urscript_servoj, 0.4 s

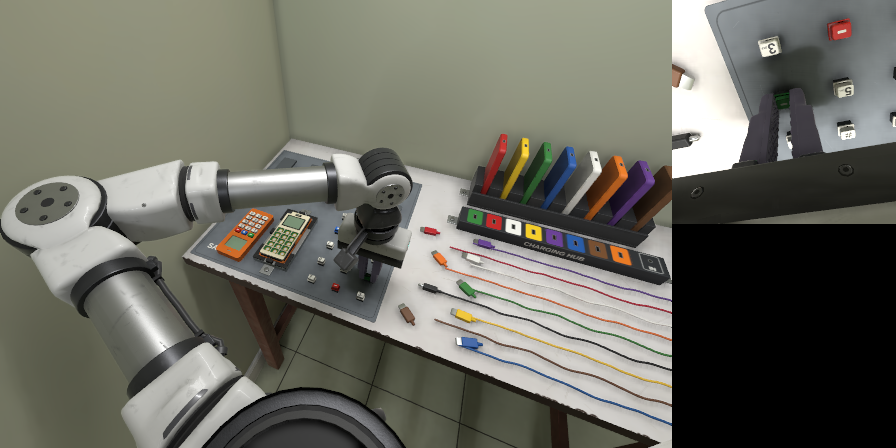R joints -40 99 86 133 80 87 123, 548 -160 23, -1 1 -100, 60 80 0, 11. Torso joints 525. Base. Camera 247 -20 513, 66 -17 -74, -25 -97 0
servoj([-0.6919, 1.7289, 1.5027, 2.3217, 1.4017, 1.5199, 2.1530])
rq_move(228)
set_torso([0.525])
set_base([0.000, 0.000, 0.0000])

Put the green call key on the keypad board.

servoj([-0.7400, 1.7472, 1.4433, 2.2878, 1.3479, 1.5574, 2.2264])
rq_move(234)
set_base([0.000, 0.000, 0.0002])
